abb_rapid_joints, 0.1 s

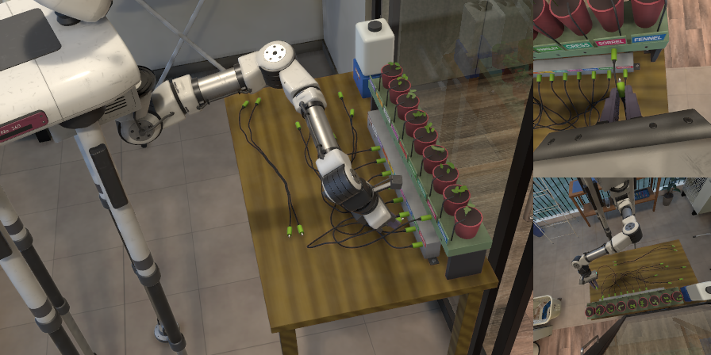R joints 11 102 102 96 -66 -83 -102, 657 -465 157, 57 -7 -82, -15 -99 -1, 12. Torso joints 669. Base. Camera 37 -1233 1335, 27 64 -72, 88 -47 -10
MoveAbsJ [10.5,101.7,102.2,95.8,-65.9,-82.9,-101.6], vmax, fine, tool0;
g_MoveTo 11.9;
Set_torso [669.1];
Set_base [0.0,0.0,0.0];

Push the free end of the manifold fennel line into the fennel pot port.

MoveAbsJ [13.9,98.9,103.5,87.5,-63.6,-75.9,-92.0], vmax, fine, tool0;
g_MoveTo 0.0;
Set_torso [668.1];
Set_base [-0.1,0.0,0.0];
